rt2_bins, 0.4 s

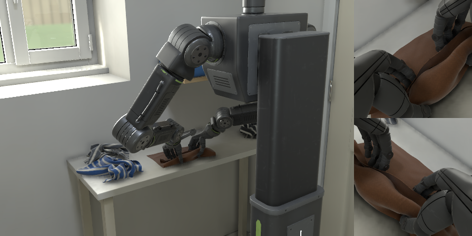R 435 -51 815, -3 27 -96, 98 21 2, 28, tips 13 25 103, 17 64 105, 4 66 105, -10 65 102, -22 73 92. L 434 35 816, -2 -27 -96, -98 20 -4, 36, tips 13 -14 105, 17 -62 105, 4 -62 105, -11 -62 102, -23 -64 92. Base. Camera -798 792 1420, 82 -50 -29, -53 -85 -3

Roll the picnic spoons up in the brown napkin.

0 129 128 128 128 128 128 208 128 130 127 128 125 127 128 125 128 128 125 128 128 128 128 130 128 128 128 128 128 172 128 124 127 128 130 128 128 130 128 128 134 128 128 134 128 128 128 128
